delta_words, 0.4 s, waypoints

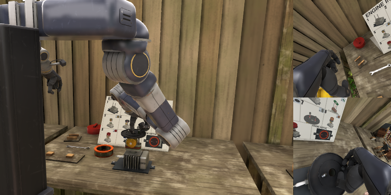R -21 365 1030, 0 100 -1, 81 0 59, 10, tips 17 29 107, 18 65 108, 7 43 73, -10 41 64, -22 39 58. L -478 221 1212, 0 100 0, -10 0 -100, 33, tips 15 -14 109, 15 -80 110, 6 -43 74, -10 -41 66, -22 -40 59. Base. Camera 533, 1 18 98, 100 -3 0

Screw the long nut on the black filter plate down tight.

R right 1 up 6 away 2 ccw 42 close 1t500500500i500500500m500500500r500499502l500500501 L right 0 open 1t500500500i500500500m500500500r500500500l500500500 B500500500
